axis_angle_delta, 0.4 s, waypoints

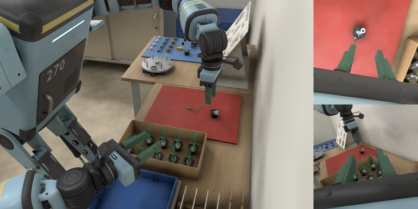R 460 -191 181, 50 86 0, 86 -50 0, 43. L 572 151 109, 5 -1 -100, -15 -99 0, 41. Base. Camera 644 -654 667, -26 76 -60, 95 30 -4

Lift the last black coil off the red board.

right position: 0.0 0.0 0.0
left position: 1.9 1.9 -3.2; rotation: 0.34 0.92 0.20 2.5
base: 0.0 0.0 0.0
